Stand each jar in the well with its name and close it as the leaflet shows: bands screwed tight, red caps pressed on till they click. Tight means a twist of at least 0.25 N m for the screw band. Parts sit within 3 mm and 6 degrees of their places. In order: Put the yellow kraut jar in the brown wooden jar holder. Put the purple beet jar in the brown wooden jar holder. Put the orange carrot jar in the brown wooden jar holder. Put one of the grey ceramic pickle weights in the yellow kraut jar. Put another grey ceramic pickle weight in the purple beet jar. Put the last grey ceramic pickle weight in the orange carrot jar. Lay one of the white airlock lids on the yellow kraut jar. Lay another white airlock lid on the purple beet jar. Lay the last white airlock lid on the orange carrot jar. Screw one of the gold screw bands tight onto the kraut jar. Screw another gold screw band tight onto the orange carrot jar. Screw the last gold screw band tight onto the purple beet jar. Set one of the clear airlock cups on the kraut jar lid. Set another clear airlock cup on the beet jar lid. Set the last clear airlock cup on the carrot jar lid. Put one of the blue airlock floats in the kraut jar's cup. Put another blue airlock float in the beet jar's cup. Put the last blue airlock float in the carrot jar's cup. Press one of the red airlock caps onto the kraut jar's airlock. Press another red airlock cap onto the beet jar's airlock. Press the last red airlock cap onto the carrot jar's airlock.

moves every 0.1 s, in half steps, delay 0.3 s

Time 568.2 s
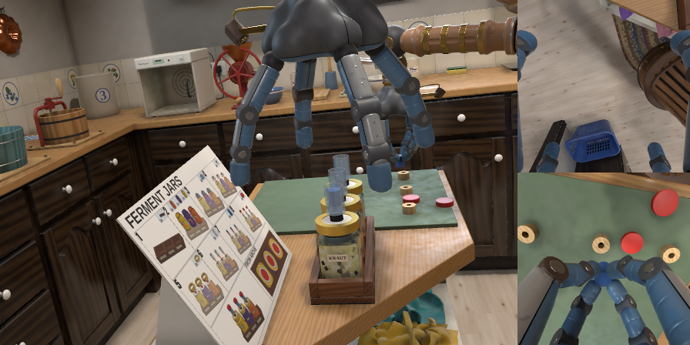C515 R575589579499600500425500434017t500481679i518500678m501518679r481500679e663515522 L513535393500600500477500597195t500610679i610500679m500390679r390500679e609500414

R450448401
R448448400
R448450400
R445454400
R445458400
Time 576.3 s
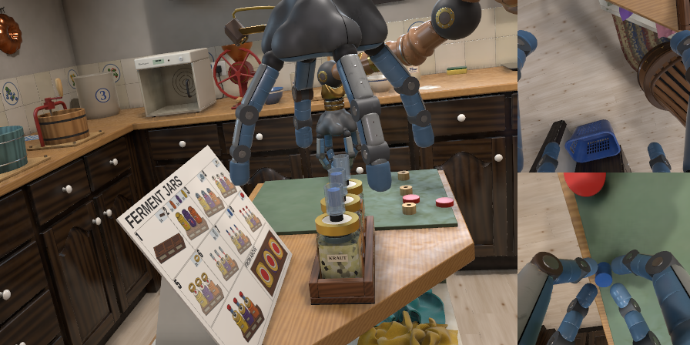C515 R546611642500600500407500463028t500477679i526500678m500525679r475500679e613509568 L513535394500600500477500597195t500610679i610500679m500390679r390500679e609500414

Rt500499500m500499500
Rt500499499i495500500r500500499
R504496498t500504498i497500498m500494497r504500497
R504484498t500508497i493500496m500489495r509500495
R501468493t500510496i490500494m500486493r513500494
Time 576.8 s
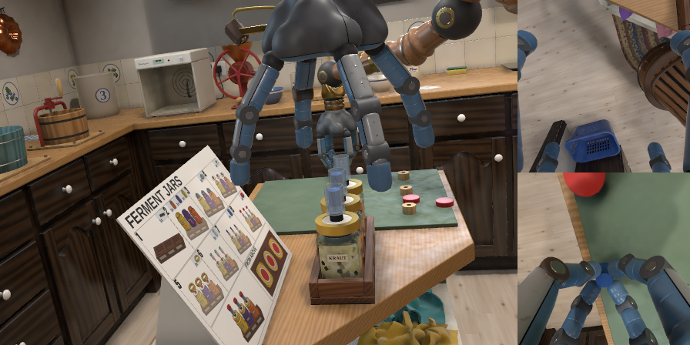C515 R546611642500600500407500463019t500482680i520500679m500521680r481500680e613509568 L513535394500600500477500597195t500610679i610500679m500390679r390500679e609500414

R497454468t500507497i492501496m500489495r511500496
R495446438i492501495m500488494r510500495
R493442414t500508496i490501495m499487494r511500494
R488442399i489501494m499486493r513500493
R486446392t500509495
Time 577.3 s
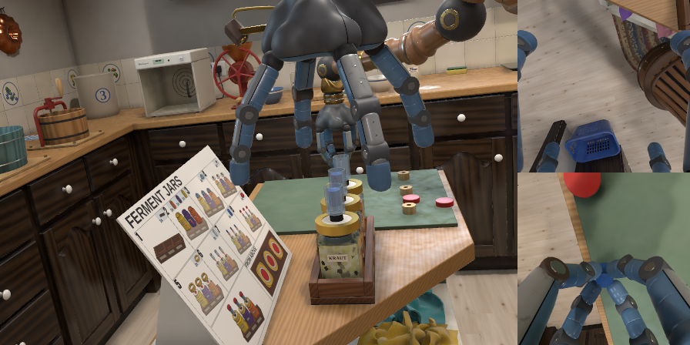C515 R545605639500600500407500463017t500483679i519499679m500520680r482500679e616511564 L513535394500600500477500597195t500610679i610500679m500390679r390500679e609500414

R488448390
R488448390
R488450390
R489450389
R487450387
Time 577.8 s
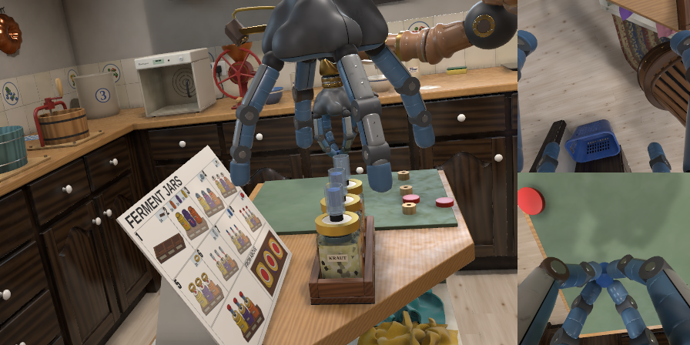C515 R542589612500600501407500464017t500483679i519500678m500520680r482500679e626516548 L513535393500600500477500597195t500610679i610500679m500390679r390500679e609500414

R487452387
R489452386
R489454386
R486456386
R486458386
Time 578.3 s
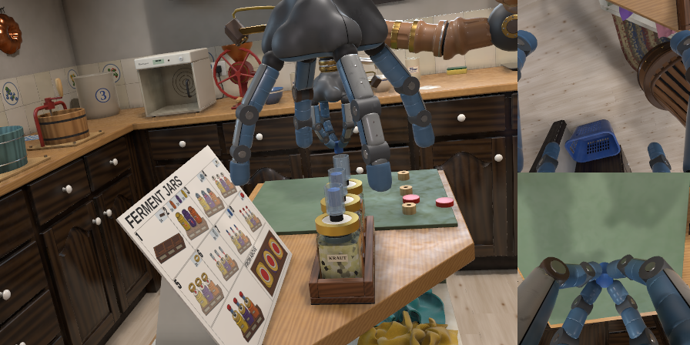C515 R538575582499600501407500464017t500483679i519500678m500520680r482501679e633517538 L513535393500600500477500597195t500610679i610500679m500390679r390500679e609500414

R487458384
R487464382t500509495i490501495m500485492
R486470383
R488480390
R491490401
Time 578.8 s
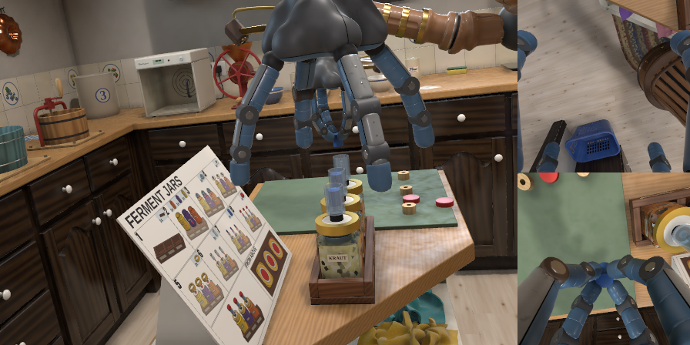C515 R534563551500600501407500464017t500483679i519500678m500520680r482501679e635517535 L513535393500600500477500597195t500610679i610500679m500390679r390500679e609500414

R493502428
R497510459497500500500
R501508482
Rt501508496i492502496m499487493r511500494
Rt501507496i494502497m499489494r509500495
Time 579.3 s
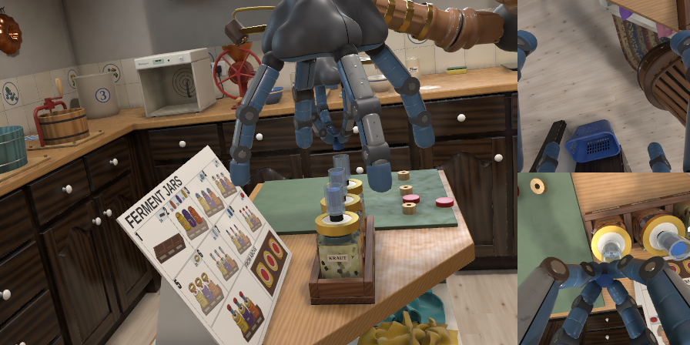C515 R531559524500600501407500464017t500483679i519500678m501520680r482501679e631517534 L513535393500600500477500597195t500610679i610500679m500390679r390500679e609500414

hold
R503500500t501506497i496501498m499489495r508500496
R504506501m499490496r507500497
R506512503t501505498i497500499m499491496r506500497
R506516503t500504498
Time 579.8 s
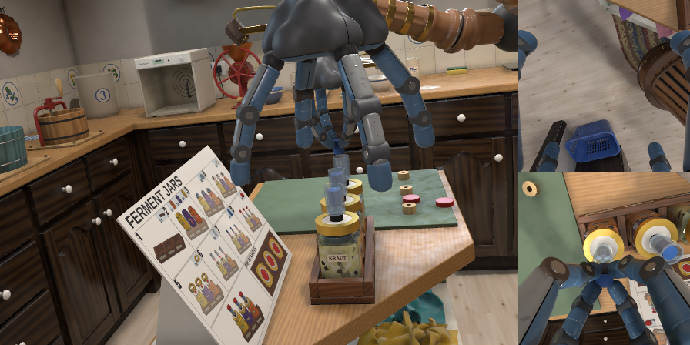C515 R531561521500600500407500464017t500483679i519500678m501520680r482501679e631517534 L513535393500600500477500597195t500610679i610500679m500390679r390500679e609500414

R501518501r506500497
R501514501i496500498m500492496
R503510500
hold
hold
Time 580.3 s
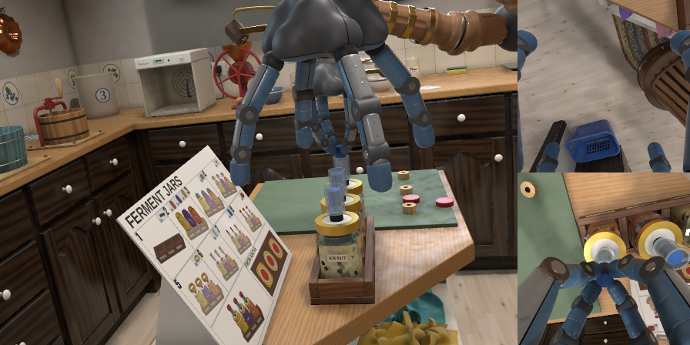C515 R531564522500600500407500464018t500483679i520500679m501520680r482501679e633517533 L513535393500600500477500597195t500610679i610500679m500390679r390500679e609500414

hold
Rt500502499i498500499m500496498r503500499
Rt500501500i499500500m500499500r501500500
Rt500499500i501500500m500501500r499500500
Rt500498500i502500500m500502500r498500500
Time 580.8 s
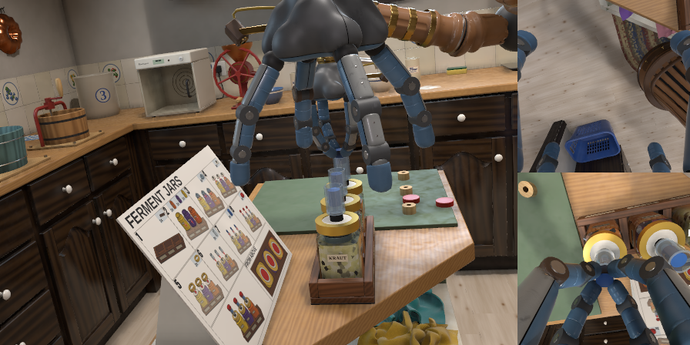C515 R531566522500600500407500464018t500482679i520500679m501520680r482501679e633517533 L513535393500600500477500597195t500610679i610500679m500390679r390500679e609500414

Rt500497499i503500499m500502499r498500499
Rt500497500i503500500m500503500r497500500
Rt500492500i508500500m500507500r492500500
Rt500487500i513500500m499512499r487500500
Rt500483500i517500500m499515499r483499500
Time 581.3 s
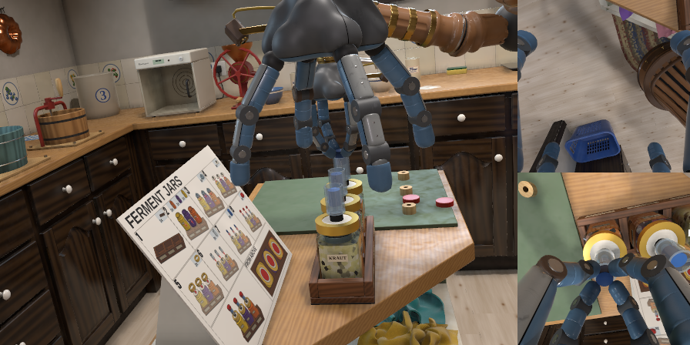C515 R531566522500600500407500464023t500480679i522500679m501522680r479501679e633517533 L513535393500600500477500597195t500610679i610500679m500390679r390500679e609500414

Rt500485500i516500501m499515500r484499500
Ri509500500m500511500
Rm500506500
hold
hold
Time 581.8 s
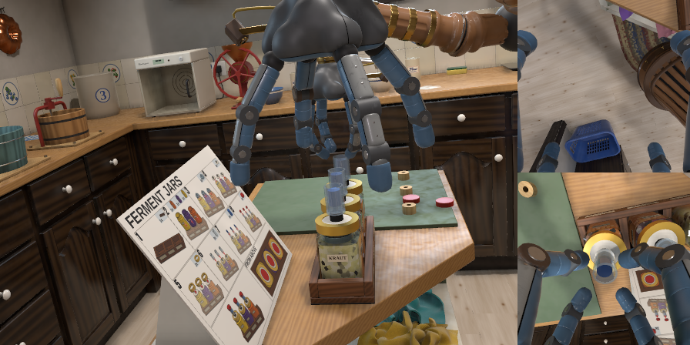C515 R531566522500600500407500464059t500460679i540500679m500539679r461500679e633517533 L513535393500600500477500597195t500610679i610500679m500390679r390500679e609500414

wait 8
R501500501
hold
hold
R503494500
R507482501
R522474509
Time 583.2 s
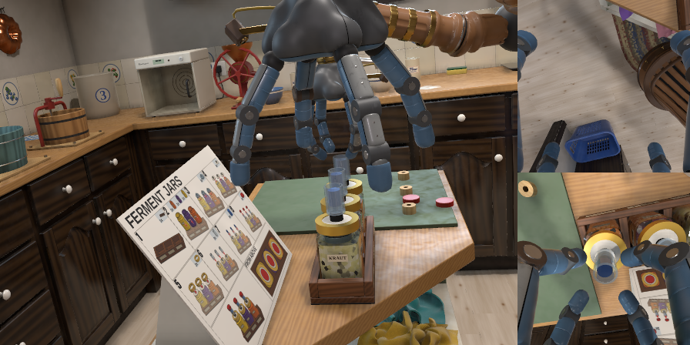C515 R531566522500600500407500464065t500458679i542500678m500542679r458500679e633517533 L513535393500600500477500597195t500610679i610500679m500390679r390500679e609500414

R552474526500502500500e537502507
R578486542
R607502558
R624524569
R608544557
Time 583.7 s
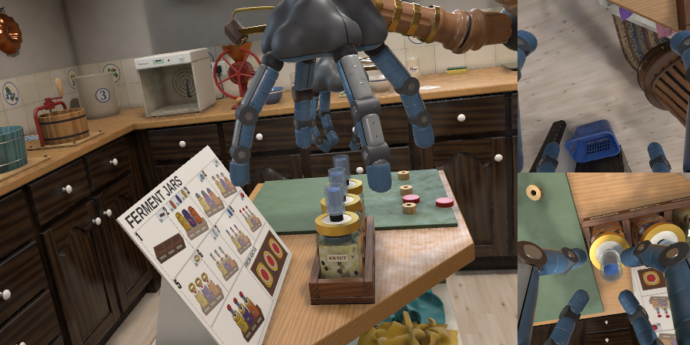C515 R534562524500600499407499464065t500458679i542500678m500542679r458500679e636517533 L513535393500600500477500597195t500610679i610500679m500390679r390500679e609500414

R591558546
R582566541
R579568538e580478514
R576568535e573476530
R573568536e566476523
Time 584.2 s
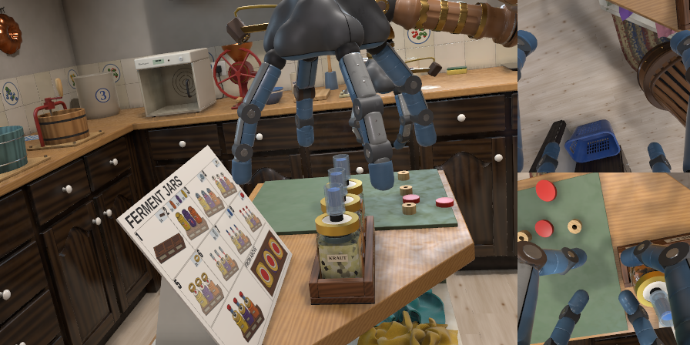C515 R562570538500600499407499464065t500458679i542500678m500543679r458500679e665515534 L513535394500600500477500597195t500610679i610500679m500390679r390500679e609500414

R572570537
R568570533e551478509
R563570529e542480517
R559570528
R546558521
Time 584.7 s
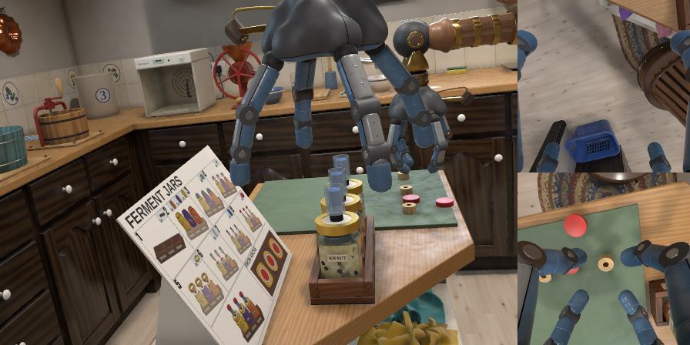C515 R582590549500600499407500464065t500458679i542500678m500543679r458500679e685508538 L513535393500600500477500597195t500610679i610500679m500390679r390500679e609500414

R524540512
R510520504501498501500
R504506498
R504500498
hold
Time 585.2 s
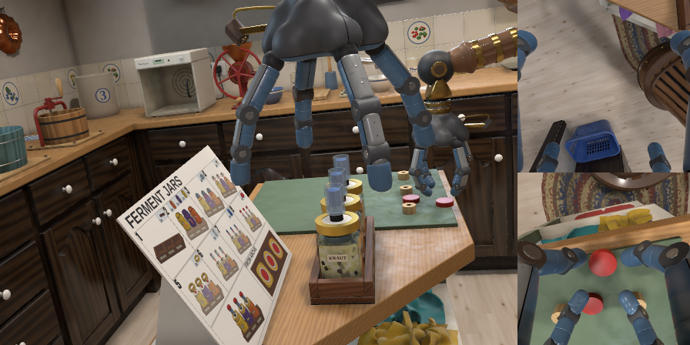C515 R595607555500600499407500464065t500458679i542500678m500543679r458500679e693505541 L513535393500600500477500597195t500610679i610500679m500390679r390500679e609500414

Rt500502500m500499500r502500500
R501510499t500506500i496500501m500495500r506500500
R504524498
R504528498t500506500i496500500m500495500r506500500
R501522499t500506500i494500500m500495500r506500500
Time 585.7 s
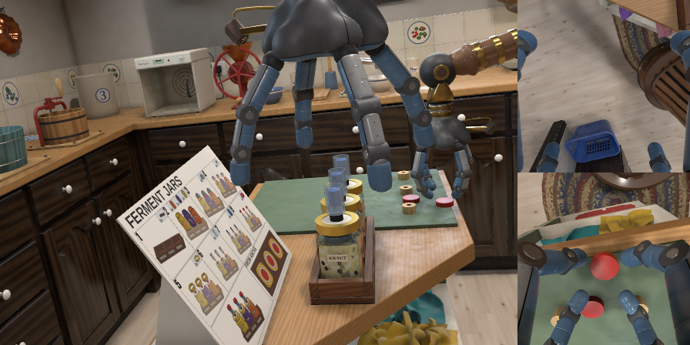C515 R595608555500600500407500464064t500459679i542500678m500542679r458500679e694504541 L513535393500600500477500597195t500610679i610500679m500390679r390500679e609500414

R501512499t500505500i494500500m500495500r506500500
R503502500500502500500t500506500m500495500r506500500
Rt500506500i494500500m500494500r506500500
R503498500500500500500t500505500i494500500m500494500r506500500
Rt500506500i494500500m500494500r506500500
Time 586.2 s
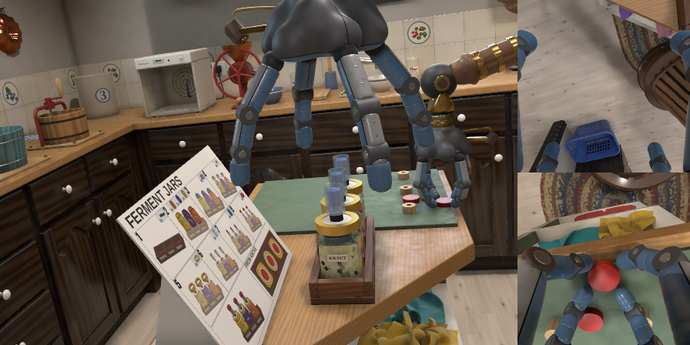C515 R596614555500600500407500464047t500468679i534500679m500535679r467500679e692505541 L513535393500600500477500597195t500610679i610500679m500390679r390500679e609500414

Rt500501499i494500499m500499499r502500499
Rt500504498i494500497m500494497r507500497
Rt500508496i489500494m500488494r512500494
R500490500t500511495i486500493m500484493r516500492
R500474497t500508496i489501495m500488495r512500494
R487454482
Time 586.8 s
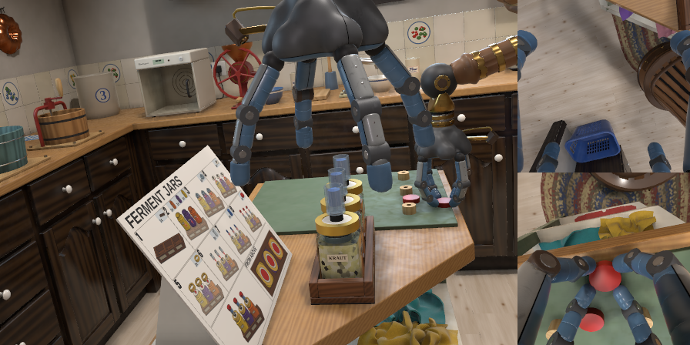C515 R596614555500600500407500464038t500473679i529500680m500531679r472500680e692505541 L513535393500600500477500597195t500610679i610500679m500390679r390500679e609500414

R467440459
R448434438i488500494m500487494r512501494
R436432424t500509496i487500494m500485494r514501494
R431432419500502500500i485500493m500484493r515501493
R432434418t500510496
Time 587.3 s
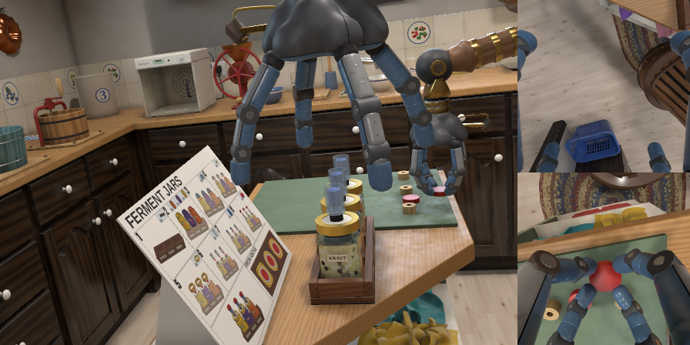C515 R591603549500600500407500464037t500474679i529500679m500530679r473500679e692505541 L513535393500600500477500597195t500610679i610500679m500390679r390500679e609500414

R432436418t500510495
R432438418
R429438418499502499500
R428440416
R426442415
